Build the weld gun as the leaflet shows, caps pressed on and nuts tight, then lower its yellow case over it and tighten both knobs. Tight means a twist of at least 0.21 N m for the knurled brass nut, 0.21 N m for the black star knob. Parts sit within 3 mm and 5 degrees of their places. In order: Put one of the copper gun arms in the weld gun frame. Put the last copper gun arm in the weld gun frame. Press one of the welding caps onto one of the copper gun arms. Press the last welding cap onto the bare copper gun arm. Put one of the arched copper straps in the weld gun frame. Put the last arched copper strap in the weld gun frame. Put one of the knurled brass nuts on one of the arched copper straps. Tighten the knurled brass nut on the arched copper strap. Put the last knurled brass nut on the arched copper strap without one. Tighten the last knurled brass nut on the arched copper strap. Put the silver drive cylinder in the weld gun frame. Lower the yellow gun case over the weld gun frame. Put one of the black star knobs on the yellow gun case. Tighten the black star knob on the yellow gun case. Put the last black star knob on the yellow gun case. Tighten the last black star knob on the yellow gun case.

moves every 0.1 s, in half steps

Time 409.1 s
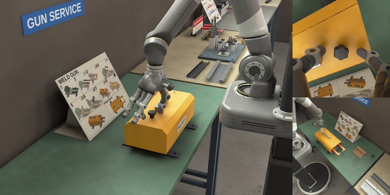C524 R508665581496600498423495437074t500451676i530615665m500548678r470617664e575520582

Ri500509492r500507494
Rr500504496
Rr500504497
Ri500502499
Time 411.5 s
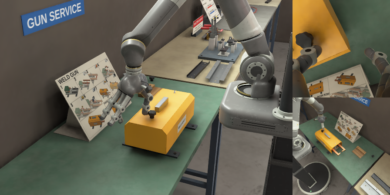C524 R490664574499600500420500440093t500446676i530625657m500562678r470625657e562526582

R547502508t500485499
R552502490t500483499
R549504469t500484498
R532502453t500491499
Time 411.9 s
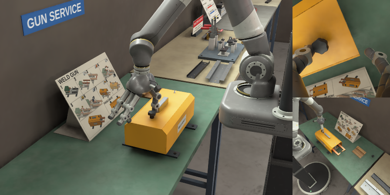C524 R499664575500600500421500439109t500430675i530625657m500562678r470625657e566523582

R506500457t500498500
R489500465t500502500
R479500473t500505501
R467500481t500508501
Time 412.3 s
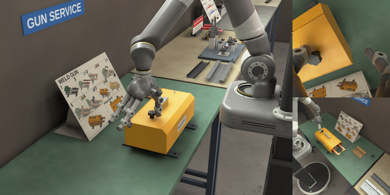C524 R499665567500600500420500441115t500424674i530625657m500562678r470625657e565524579

R459500495t500511502
R455498513t500513502
R459500532t500512501
R469500550t500509501
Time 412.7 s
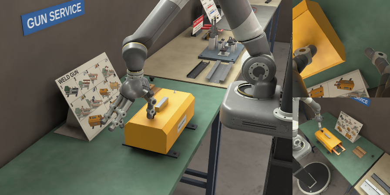C524 R491664566500600500418500443101t500438676i530625657m500562678r470625657e560526579

R493502550t500502500
R513502541t500498500
R526502529t500494500
R539502521t500491500
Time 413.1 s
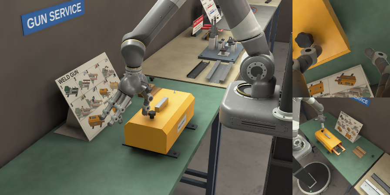C524 R491664575499600500420500440091t500448676i530625657m500562678r470625657e561526583

R548502510t500486500
R553504493t500481499
R552504471t500479498
R544504450t500483498
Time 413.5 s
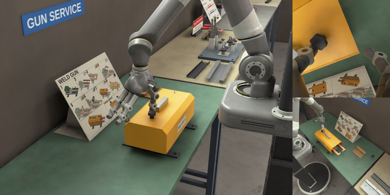C524 R498665576500600500421500438107t500432676i530625657m500562678r470625657e566523582

R513502447t500494499
R488500462t500499500
R477500479t500502500
R468500484t500507501
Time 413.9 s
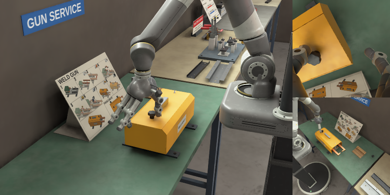C524 R499665567500600500420500441117t500422674i530625657m500562678r470625657e565524579

R459498493t500511502
R455498513t500513502
R454498534t500514502
R455500552t500511501
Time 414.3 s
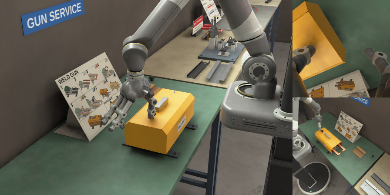C524 R491664566500600501418500443103t500436676i530625657m500562678r470625657e560526579

R472506549
R490502522t500501500
Rt500497500
hold
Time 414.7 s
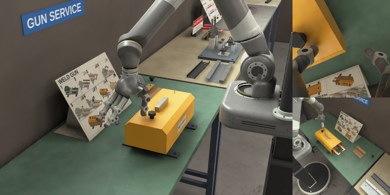C524 R487665572500600500420500441100t500439676i530625657m500562678r470625657e558527582

hold
R519500513t500498500
R535500520
R541500520
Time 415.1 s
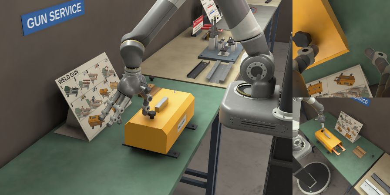C524 R490665575499600500420499440097t500441676i530625657m500562678r470625657e561526583

R547502512t500493499
R550502496t500489499
R548502475t500488499
R536502457t500493499
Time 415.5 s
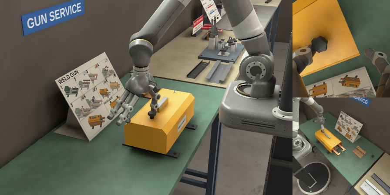C524 R498665576499600500421500439107t500431675i530625657m500562678r470624657e566523582

R513500455t500499500
R495500461t500503500
R482500466t500505501
R470500474t500508501
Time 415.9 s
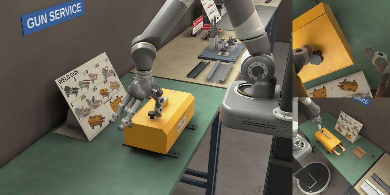C524 R500665568500600500420500440112t500427675i530625657m500562678r470624657e565524579

R459500484t500510502
R455500504t500512502
R457500523t500512501
R465500539t500509501
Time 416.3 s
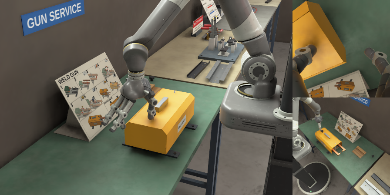C524 R492665566500600500418501442100t500438676i530625657m500562678r470625657e560526579

R484504546
R504502541t500498500
R520500535t500494500
R533502534t500490499
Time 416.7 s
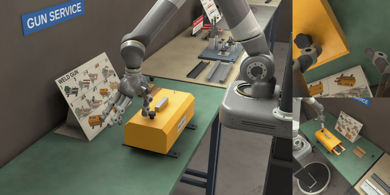C524 R490665574499600500420500440092t500447676i530625657m500562678r470624657e561526583

R544502530t500487499
R536502518t500483499
R521502503t500482499
Rt500487498
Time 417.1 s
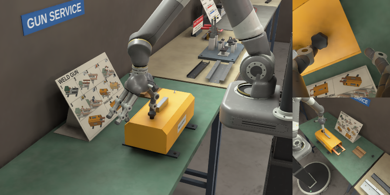C524 R496665579500600500420500440102t500437676i530625657m500562678r470624657e564524584

Rt500498500
Rt500503500
Rt500505501
R502486501t500513501m500492500
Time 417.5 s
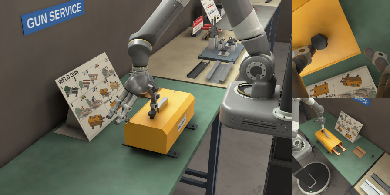C524 R496665578500600500420500440106t500433675i530625657m500562678r470624657e564524583

R505466502t500513500m500488500
R522462505496502505500t500510500m500488500
R547478508491506509500t500494500m500488500
R557494510493506512500m500488500
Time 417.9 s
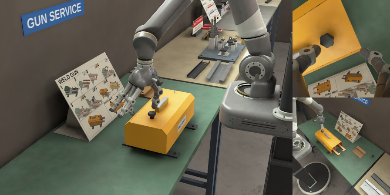C524 R501659579496600497419495442083t500443676i530625657m500550678r470625657e574520582

R548500510493504510500m500488500
R530500507496504505500m500488500
R510500502497502501500t500510500i500499501m500494499r500499501
Rt500507500i500500499m500497500r500500499
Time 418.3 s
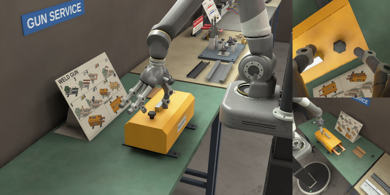C524 R508659581490599494418489444077t500436676i530625657m500536678r470624657e582518581

Rt500514500m500498500
Rt500512500i500501499r500501499
Rt500511499
Rt500512499
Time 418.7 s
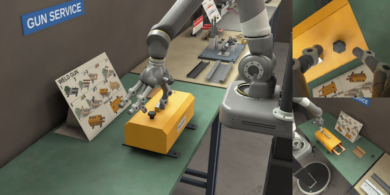C524 R508659581491599494418489444061t500450676i530622660m500535678r470625656e582518581

Rt500512500
Rt500504500i500502498m500498500
Rt500508499i500499500m500485497r500495504
Rt500503500i500502498m500500501r500499500
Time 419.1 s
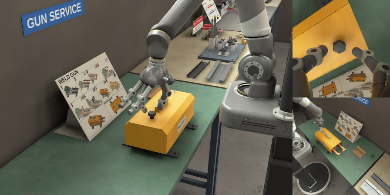C524 R508659581491599494418489444049t500459676i530622660m500531678r470624657e582518581

R502508501t500512500m500494500r500501500
R502520501t500511500m500498501
R500526500t500511500
R500526500t500511500m500496500
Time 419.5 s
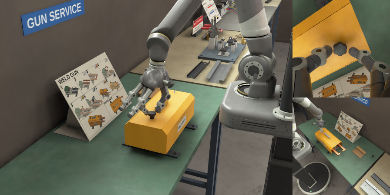C524 R508663581491599494418489444032t500470675i530622660m500526678r470625657e579519582

R500518500t500501500m500496500
Rt500501499m500497499
Rt500508497i500500499m500484495r500495504
Rt500517494i500496503m500474489r500493506
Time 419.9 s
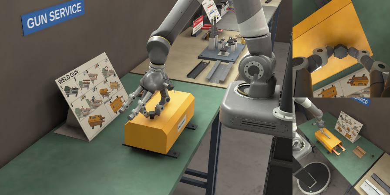C524 R508665581491599494418489444030t500471676i530622660m500524678r470625657e577519583

R500502500500518500500t500521493i500493505m500470487r500493506
R500502500500550500500i500494505r500492506
R500500500500574500500t500520493i500496503r500492506
R501500498500580500500i500498501r500492506
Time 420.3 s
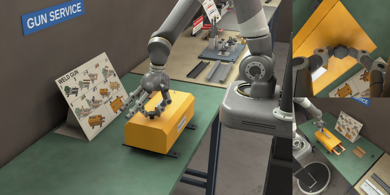C524 R508665581490599497404489474026t500473675i530611668m500523677r470614665e577519580

R501500498500578500500i500498501m500470487r500492505
R500500500500568500500i500498501r500492505
R500500500500538500500i500495503r500492505
Ri500494503r500492505
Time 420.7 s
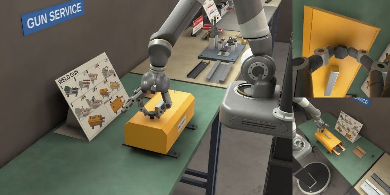C524 R508665580490599502402490519025t500474675i530608670m500523677r470605671e577519577

Rr500492504
Ri500495502
Rt500513496i500498501m500480493r500498501
R502500501499504502500t500503499i500501500m500495499r500503499
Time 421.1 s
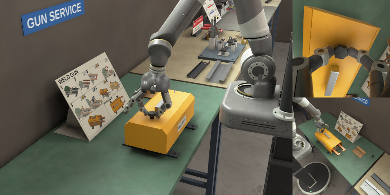C524 R508665580490599502402489519026t500474675i530601673m500523677r470598675e577519577

Rt500499500i500503499m500501500r500504498
Rt500497500m500502500
Rt500496500m500502500
Rt500494500i500503498m500505500r500504498
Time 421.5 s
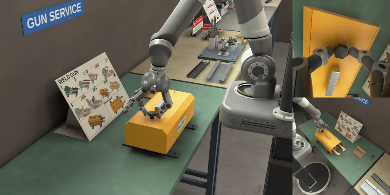C524 R508665581489599502403489520031t500471675i530604672m500526678r470601673e578519577

Rt500492501i500511492m500509500r500513492
Rt500494500i500513491m500507500r500516490
Ri500515489r500516489
Rt500498500i500511491r500512491
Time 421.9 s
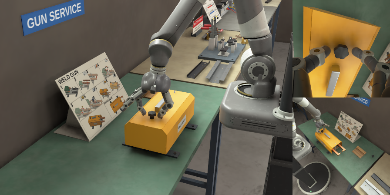C524 R508665581489599502403489521045t500465675i530616664m500533678r470617664e578519577

Ri500508494r500507494
Rr500504496
Rr500502498
Ri500501499r500504496
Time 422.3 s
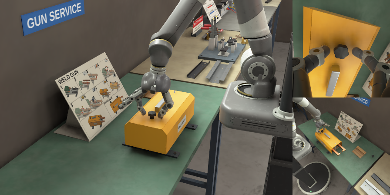C524 R508665581489599502403489521046t500464675i530624657m500534678r470621660e578519577

Rr500503497
R500490504r500505496
R501464513500504500500
R499446532497510501500r500504496
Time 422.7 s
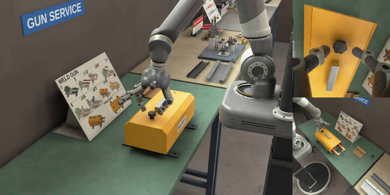C524 R508660583489599502403488523046t500464676i530625657m500534678r470624657e581518577

R494456574490520502500r500501499
R487476608488528503500
R483490624486532502500
R490494627487532505500
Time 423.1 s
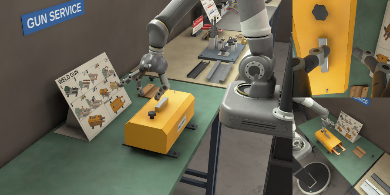C524 R506655603486599496409489541046t500464675i530625657m500534678r470625657e583518582

R506498625488534508500
R521500625488536508500
R526502625487538510500
R519504624489538510500
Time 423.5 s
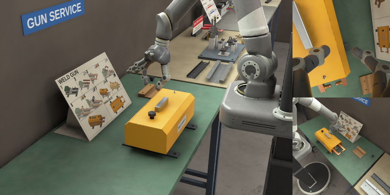C524 R509654634477597490427490568046t500464676i530625657m500534678r470625657e580520592

R513508624491538511500
R508512626491536511500
R506514625493536512500
R506516625494536515500
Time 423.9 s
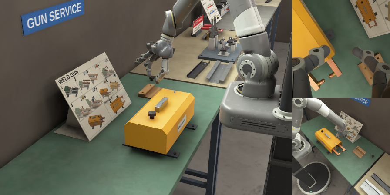C524 R511657662467594491450491586046t500464676i530625657m500534678r470625657e576525606

R507518623494536515500
R505520622494536515500
R503524622495536515500
R504526620498536514500
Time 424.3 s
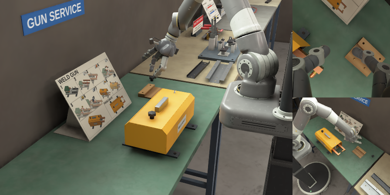C524 R512662690455589497476492597046t500464676i530625657m500534678r470625657e574534622

R504528620500536515500
R504530620502536516500
R504534620502536516500
R503536617502536516500
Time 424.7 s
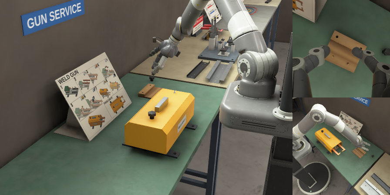C524 R513669717446584509504492600046t500464676i530625657m500534678r470625657e574546637

R502538615503534517500
R500540614504534515500
R500542614506536516500
R500544614506536516500
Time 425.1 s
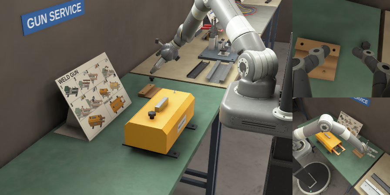C524 R514678743442577525530492595046t500464676i530625657m500534678r470625657e575561650

R500546609507534514500
R499548600508532512500
R495552581509526510500
R490554557508518508500
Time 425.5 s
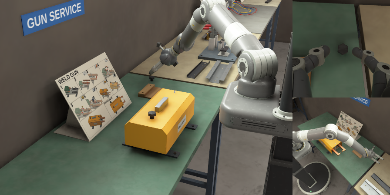C524 R514689764442572539549492587046t500464676i530625657m500534678r470625657e576579659

R488550532
R485538513
R490520502502502501500
hold
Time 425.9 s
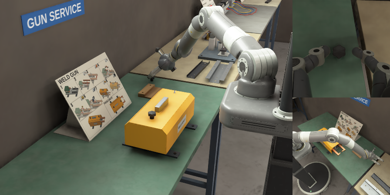C524 R512696767442571541552492585046t500464676i530625657m500534678r470625657e575589662

R498498499
hold
R496502500
R494514499
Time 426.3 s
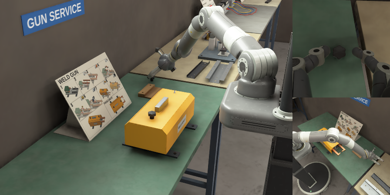C524 R512697767442570542552492585046t500464676i530625657m500534678r470625657e575589662

R492524499
R494524499
R498516499
R500506500
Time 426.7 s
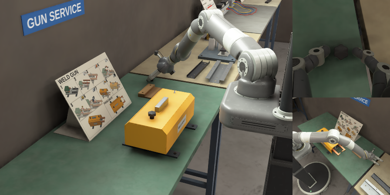C524 R511701767443570542552492585046t500464676i530625657m500534678r470625657e575592663

hold
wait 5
Rt500505500m500494500
Rt500511500m500488500
Rt500511500m500488500
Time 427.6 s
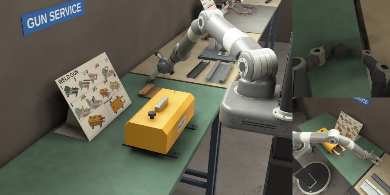C524 R511701767443570542552492585038t500467676i530625657m500529678r470625657e575593663

Rt500511500m500494500
Rt500503499i500498502m500495498r500499501
Rt500509496i500493506m500482493r500495505
Rt500516493m500470487r500493506
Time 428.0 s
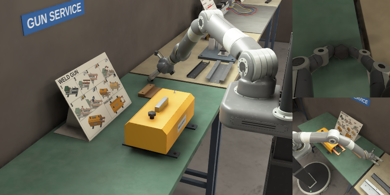C524 R511701767443570542552492585028t500473676i530623658m500524678r470624658e575593663

Rt500518493i500492506m500469487r500492507
Rt500520493i500492506m500470487r500491507
Ri500492506r500493505
Ri500492505r500494504
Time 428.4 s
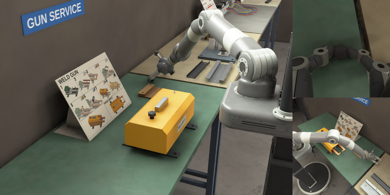C524 R511701767443570542552492585026t500473675i530615665m500523677r470614666e575593663

Ri500492505r500495503
R501498498i500492505r500495503
R501492498i500492505r500494503
R500484500i500492505r500494503
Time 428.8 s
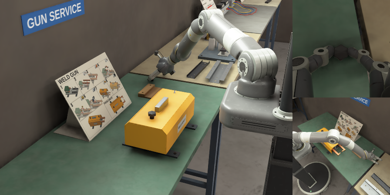C524 R511701767442570542552492585026t500474675i530604672m500523677r470606671e575592663

R500474500i500493503r500494503
R500470500i500496502r500494503
R500482500i500497501r500494503
Ri500497501r500495502
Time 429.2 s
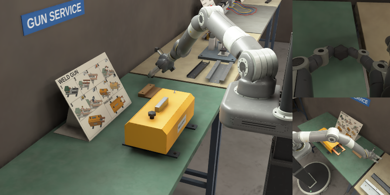C524 R511696767442570542552492585026t500474675i530597675m500523677r470598675e574588662

hold
hold
R505470485500492500500
R508444466500482500500
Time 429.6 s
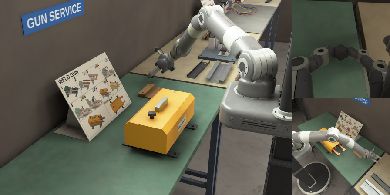C524 R511695766442570541551492586026t500474675i530594676m500523677r470595676e575586661

R517442431498464499500
R524460397496446498500
R528466383497436497500
R527466381497434497500
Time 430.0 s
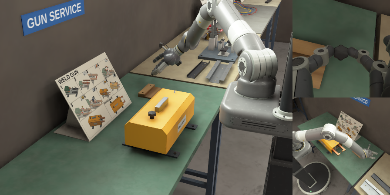C524 R516683745432571518517491598026t500474675i530594676m500523677r470595676e583572659

R525466380495434498500
R525466380495432498500
R525464380495432496500
R527464381495434496500
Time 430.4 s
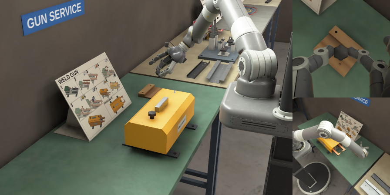C524 R521676718434573484468492595026t500474675i530594676m500523677r470595676e588563655

R523466379495432496500
R521466378496432494500
R521464378498434495500
R521464378497432497500
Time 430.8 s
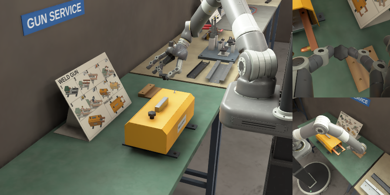C524 R526668691451575455427494569026t500474675i530594676m500523677r470595676e588555649

R521464378498432495500
R521466378498434495500
R519466377498434495500
R519466382500436496500
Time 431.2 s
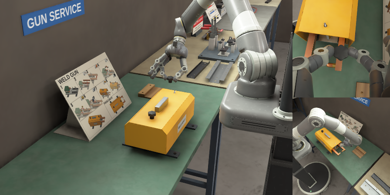C524 R532661664480577439404496526026t500474675i530594676m500523677r470595676e584545640

R517474396500444496500
R514486414500454496500
R509510445499470497500
R502530475498486499500
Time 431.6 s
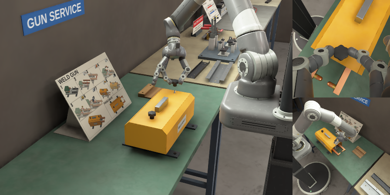C524 R535657647501578437400497495026t500474675i530594676m500523677r470595676e581539632

R501524494
R501508498
hold
hold
